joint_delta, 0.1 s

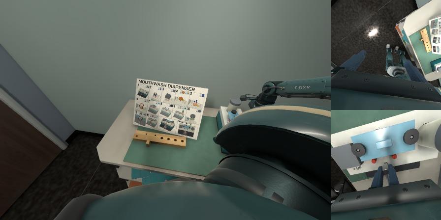R joints 52 116 -89 91 -72 57 107, 169 -662 164, 0 0 -100, 67 -74 0, 16. L joints -16 146 43 76 142 -110 26, 392 278 620, 0 0 -100, 0 -100 0, 110. Torso joints 484. Base. Head -35 42. Camera 98 -48 619, 61 -43 -67, -57 -82 0

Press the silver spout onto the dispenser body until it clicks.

R500501501500500501500485 B500500500 E500500
